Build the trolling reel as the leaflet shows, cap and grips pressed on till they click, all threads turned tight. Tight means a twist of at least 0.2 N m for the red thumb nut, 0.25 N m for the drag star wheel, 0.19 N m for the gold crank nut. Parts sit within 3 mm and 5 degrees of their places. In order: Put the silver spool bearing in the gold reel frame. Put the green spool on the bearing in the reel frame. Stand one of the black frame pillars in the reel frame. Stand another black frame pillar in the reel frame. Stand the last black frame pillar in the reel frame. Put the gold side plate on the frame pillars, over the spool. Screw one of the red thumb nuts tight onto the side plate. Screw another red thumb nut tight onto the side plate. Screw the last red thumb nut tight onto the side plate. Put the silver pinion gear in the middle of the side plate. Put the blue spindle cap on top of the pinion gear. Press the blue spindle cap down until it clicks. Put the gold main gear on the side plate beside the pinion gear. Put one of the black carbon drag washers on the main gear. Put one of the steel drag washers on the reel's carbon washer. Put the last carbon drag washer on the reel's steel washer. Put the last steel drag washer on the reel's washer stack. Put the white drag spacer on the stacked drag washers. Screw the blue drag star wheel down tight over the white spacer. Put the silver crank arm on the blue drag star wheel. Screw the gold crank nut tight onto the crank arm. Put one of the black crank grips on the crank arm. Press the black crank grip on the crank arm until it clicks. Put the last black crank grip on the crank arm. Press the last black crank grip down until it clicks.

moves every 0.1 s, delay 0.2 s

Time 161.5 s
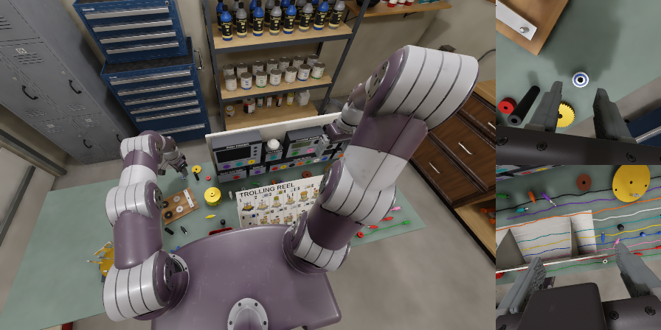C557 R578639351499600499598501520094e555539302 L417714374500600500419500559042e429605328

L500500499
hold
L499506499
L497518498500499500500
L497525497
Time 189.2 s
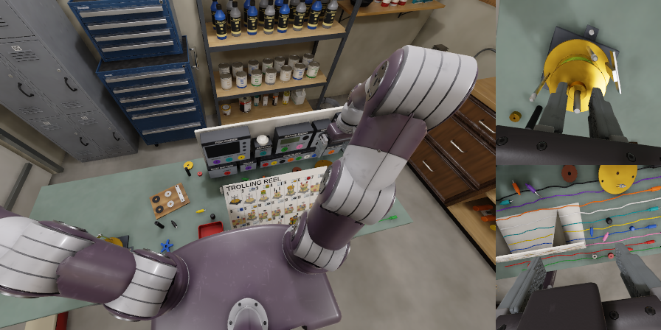C557 R578639352500600499598501520094e556539303 L354695281498600499464500593030e383574273

L542497524500499498500
L549512528
L550516529500499499500
L550517529
Re499500500 L550517529501499500503e515508536
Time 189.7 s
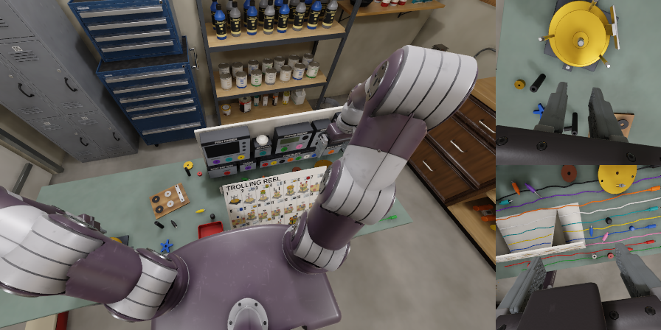C557 R578639352500600499598501520094e555539303 L370686290500600500462500593030e393563279

L551517528501499499500
L549517527501499499500
Re500500501 L537518520e521516526
Re500500501 L524517512500499500500e517517514
L511510506e510511505
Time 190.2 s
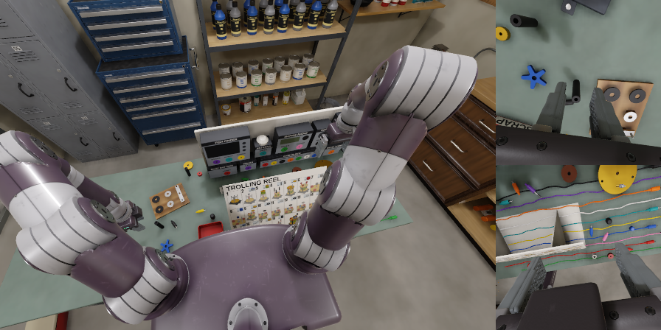C557 R578639352500600499598500520094e555539303 L396695305500600500460500592033e403568297

L503503502e504504501
Le503501498
hold
L500499500
hold
